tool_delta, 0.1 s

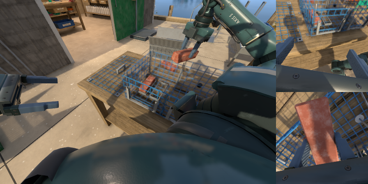R 255 232 489, -10 99 4, 51 8 -86, 50. L -274 228 208, 77 44 46, 51 2 -86, 110. Base. Head -38 48. Camera 497, 0 74 67, 100 0 0

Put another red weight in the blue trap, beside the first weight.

R443497524494496475490 L500500500 B500500500
